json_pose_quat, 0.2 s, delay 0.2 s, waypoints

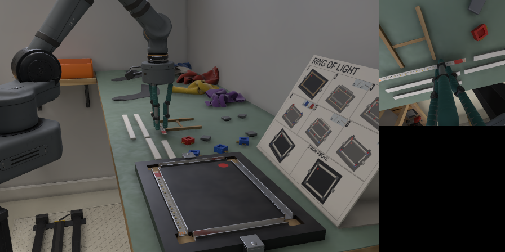R 515 -104 31, 0 0 -100, -28 -96 0, 21. Base. Camera -425 -749 381, 83 47 -30, 50 -87 0
{"arm": {"position": [0.515, -0.104, 0.031], "rotation": [0.001, 0.990, -0.141, 0.002], "gripper": 0.021}, "base": [0.000, 0.000, 0.000]}

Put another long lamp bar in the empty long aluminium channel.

{"arm": {"position": [0.480, -0.158, 0.081], "rotation": [0.002, 0.990, -0.140, 0.001], "gripper": 0.015}}
